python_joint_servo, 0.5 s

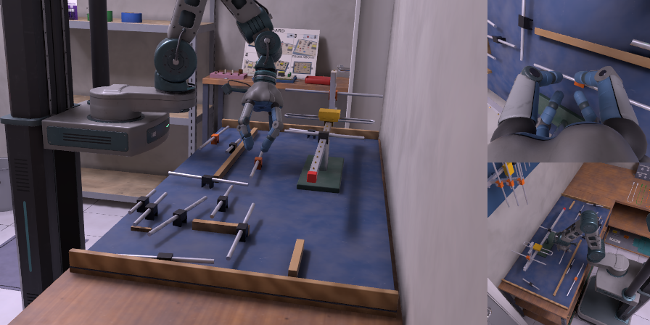R joints -9 -11 8 141 32 36 -56, 469 -47 80, 0 -45 -89, 53 76 -38, 37, tips 0 -28 157, 27 0 157, 0 28 157, -28 0 157. Torso joints 583. Base. Camera 696 -1388 445, -18 94 -29, 98 20 3
arm.servo_j([-0.149, -0.196, 0.136, 2.459, 0.554, 0.633, -0.977])
arm.gripper.move(0.037)
arm.move_thumb(0.000, -0.028, 0.157)
arm.move_index(0.027, 0.000, 0.157)
arm.move_middle(0.000, 0.028, 0.157)
arm.move_ring(-0.028, 0.000, 0.157)
torso.move(0.583)
base.move(0.000, 0.000, 0.000)

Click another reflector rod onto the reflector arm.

arm.servo_j([-0.133, 0.065, 0.040, 2.454, 0.299, 0.641, -0.297])
arm.move_index(0.028, 0.000, 0.157)
